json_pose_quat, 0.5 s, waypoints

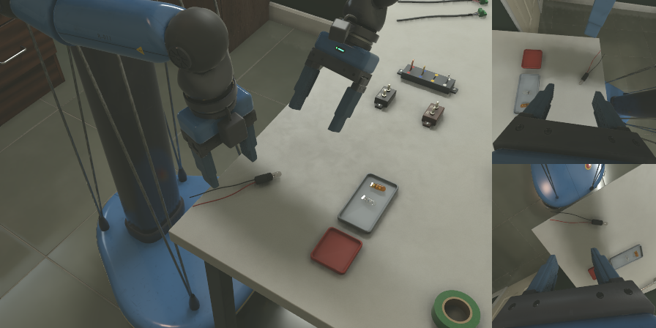R 325 -187 131, 8 9 -99, 30 95 11, 62. L 376 -13 126, -10 -62 -78, -99 16 0, 72. Camera 665 -606 708, -41 55 -73, 82 57 -3
{"right": {"position": [0.325, -0.187, 0.131], "rotation": [0.035, 0.151, 0.987, 0.049], "gripper": 0.062}, "left": {"position": [0.376, -0.013, 0.126], "rotation": [0.254, 0.610, -0.719, 0.216], "gripper": 0.072}}

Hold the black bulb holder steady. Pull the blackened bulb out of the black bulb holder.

{"right": {"position": [0.310, -0.123, 0.089], "rotation": [0.007, -0.342, 0.940, 0.009]}, "left": {"position": [0.352, -0.047, 0.085], "rotation": [0.348, 0.442, -0.805, 0.187]}}
